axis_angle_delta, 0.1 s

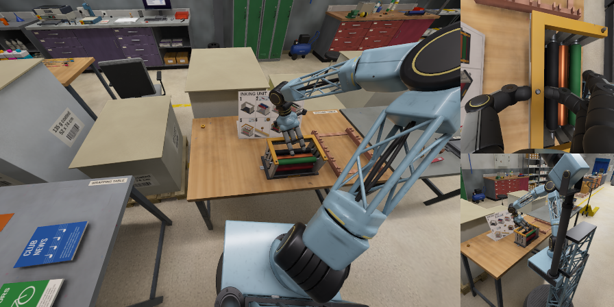R 623 -100 140, -14 -40 -90, -97 -11 20, 19, tips 0 -22 154, 30 94 176, 0 20 160, -30 106 172. Base. Head 3 52. Camera 15 207 768, 62 3 -79, 5 -100 0

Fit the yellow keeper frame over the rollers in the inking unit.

position: 0.0 0.0 0.1; rotation: -0.49 0.80 0.34 0.3; gripper: 3.6; thumb: 0.0 -1.2 0.3; index: 0.0 1.5 -0.8; middle: 0.0 1.0 -0.1; ring: 0.0 1.0 -0.7
base: 0.0 0.0 0.0
